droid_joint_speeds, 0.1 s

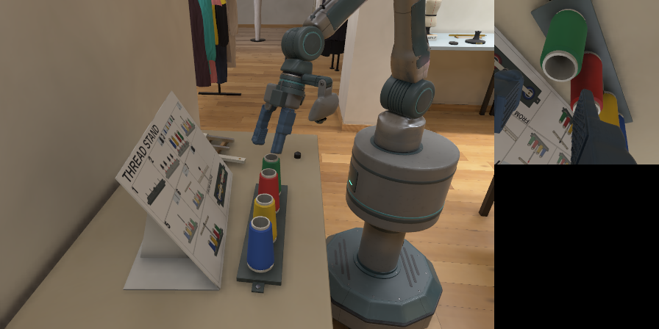R joints -42 13 109 12 36 -17, 427 401 162, 20 35 -92, -78 63 7, 50. Torso joints 22. Base. Camera 378 1143 558, 14 -85 -51, -99 -15 -2

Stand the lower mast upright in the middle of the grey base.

[0.38, 0.02, -0.03, -0.20, 0.16, 0.37, 0.44, 0.000, 0.000, 0.000, 0.00]
